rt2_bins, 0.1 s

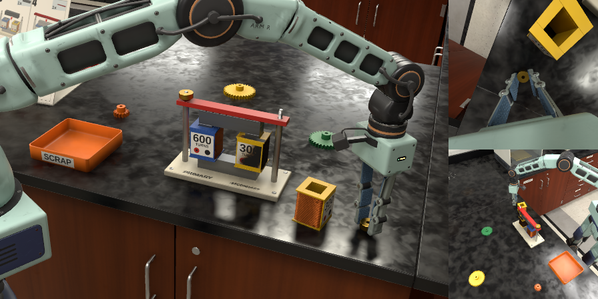R 633 -292 28, 0 -1 -100, 29 96 -1, 27. Base. Camera -178 -747 649, 60 64 -48, 74 -67 5

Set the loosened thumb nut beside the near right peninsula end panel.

0 128 128 127 128 128 128 255 128 128 128
